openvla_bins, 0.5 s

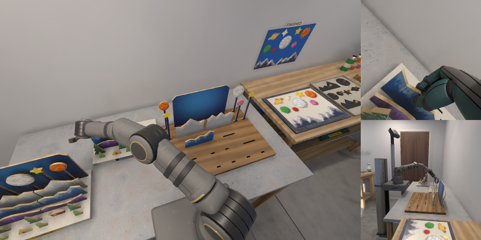R -386 75 814, 2 64 77, -24 -75 62, 2, tips 13 31 104, 19 45 106, 4 46 105. Base. Head -18 49. Camera 760, 0 -66 -75

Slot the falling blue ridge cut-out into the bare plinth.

128 129 130 128 128 128 13 127 120 130 129 134 130 128 132 130 128 128 128 128 128
